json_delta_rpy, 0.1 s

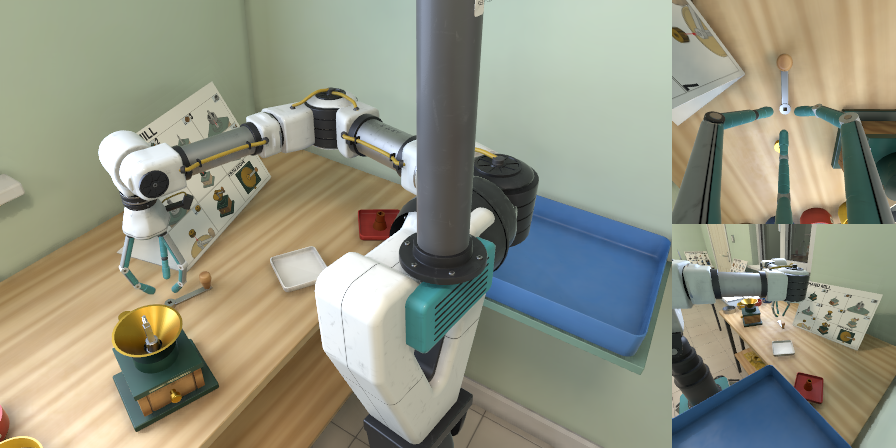R 581 63 63, 0 0 -100, -75 66 0, 37, tips 0 -25 200, 22 12 199, -22 12 200. Base. Camera -174 364 788, 54 -58 -61, -73 -68 0

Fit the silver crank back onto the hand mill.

{"arm": {"position": {"x": -0.6, "y": -0.1, "z": -4.1}, "rotation": {"roll": 0.0, "pitch": 0.0, "yaw": 0.2}}}
